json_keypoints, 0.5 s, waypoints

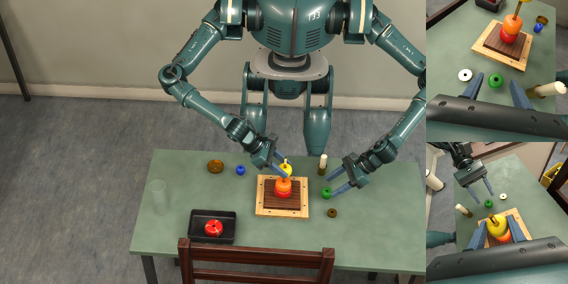R 506 -6 151, 9 73 -68, 99 -14 -1, 43. L 482 157 53, 17 -71 -68, -97 -23 0, 57. Base. Camera 1668 -62 1464, -69 -10 -72, -11 99 -3
{"right": {"points": [494.2, -93.3, 233.0, 474.5, -1.8, 151.6, 536.6, -10.4, 151.0]}, "left": {"points": [462.3, 242.2, 134.6, 445.0, 148.1, 52.6, 519.9, 165.5, 52.9]}, "base": [0.0, 0.0, 0.000]}

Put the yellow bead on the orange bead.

{"right": {"points": [494.1, -94.2, 189.7, 478.7, -3.3, 108.2, 532.8, -10.8, 107.8]}, "left": {"points": [466.5, 228.4, 106.0, 448.2, 134.5, 24.0, 523.4, 150.9, 24.6]}, "base": [0.0, -0.2, 0.000]}
